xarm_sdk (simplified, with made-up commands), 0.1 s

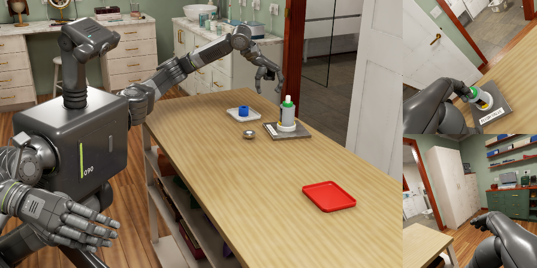R 389 -303 227, 50 65 -58, 87 -42 28, 96, tips 15 -12 123, 21 106 124, 4 106 125, -13 107 122, -28 104 102. L 349 652 186, 0 -1 -100, -75 -66 1, 54, tips 15 -13 124, 24 -82 125, 6 -82 125, -10 -40 66, -21 -39 60. Base. Camera 888 -785 699, -46 79 -41, 87 49 -2
right.set_servo_cartesian([389.3, -303.1, 227.1, 154.4, -50.1, 84.5])
right.set_gripper_position(850)
right.move_thumb(14.9, -12.0, 123.1)
right.move_index(21.1, 105.6, 124.2)
right.move_middle(3.9, 106.3, 125.3)
right.move_ring(-12.6, 106.7, 121.6)
right.move_little(-28.2, 104.3, 102.2)
left.set_servo_cartesian([348.8, 651.9, 185.9, 179.6, -0.2, -48.8])
left.set_gripper_position(479)
left.move_thumb(15.2, -12.8, 124.2)
left.move_index(23.5, -81.8, 125.2)
left.move_middle(6.2, -81.9, 124.8)
left.move_ring(-9.8, -40.0, 66.4)
left.move_little(-21.4, -38.9, 59.8)
base.move(0.0, 0.0, 0.0)

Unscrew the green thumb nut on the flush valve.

right.set_servo_cartesian([389.8, -302.7, 227.0, 154.5, -50.2, 84.4])
left.set_servo_cartesian([381.4, 691.3, 189.9, 180.0, 0.1, -57.3])
left.set_gripper_position(486)
left.move_thumb(15.3, -12.2, 124.2)
left.move_index(23.5, -82.2, 125.1)
left.move_middle(6.2, -82.4, 124.8)
left.move_ring(-9.8, -40.0, 66.5)
left.move_little(-21.1, -39.0, 60.0)
base.move(0.1, -0.2, 0.0)
